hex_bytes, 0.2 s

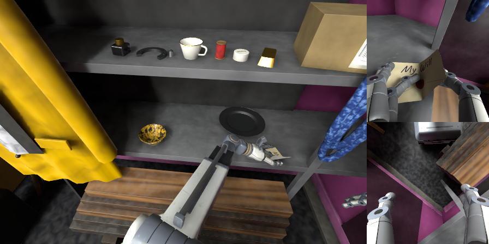R 556 566 199, 0 100 0, -63 0 78, 126, tips 0 -75 146, 12 74 147, -12 74 147. L 432 700 523, 93 37 -4, 4 -19 -98, 63, tips 0 32 148, 12 -74 146, -12 -23 146. Camera 1415, 0 67 74, 100 0 0

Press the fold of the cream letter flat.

8007FF8008008008000008008008008008008008008008008008008018008008005C28008A67E9800800800800855803
